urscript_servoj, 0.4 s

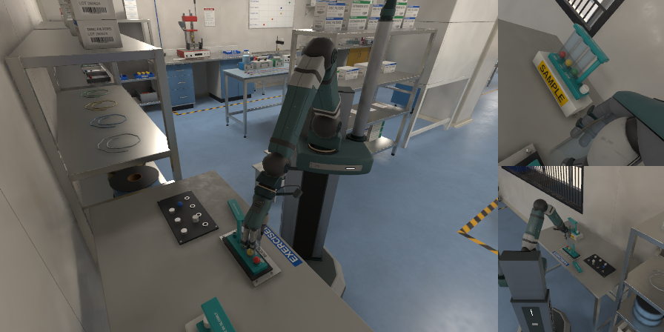R joints 29 27 119 -6 0, 538 -245 997, 4 -2 -100, 88 -48 4, 25, tips 15 27 124, 23 68 125, 6 68 125. Torso joints 709. Base. Camera 1084 -212 1587, -85 -9 -52, -11 99 1
servoj([0.5024, 0.4798, 2.0824, -0.1070, 0.0001])
rq_move(187)
set_thumb([0.015, 0.027, 0.124])
set_index([0.023, 0.068, 0.125])
set_middle([0.006, 0.068, 0.125])
set_torso([0.709])
set_base([0.000, 0.000, 0.0000])

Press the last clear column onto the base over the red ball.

servoj([0.5068, 0.5347, 2.1388, -0.2184, -0.0013])
rq_move(227)
set_thumb([0.015, 0.037, 0.122])
set_index([0.023, 0.063, 0.124])
set_middle([0.006, 0.064, 0.124])
set_base([0.000, 0.000, 0.0001])
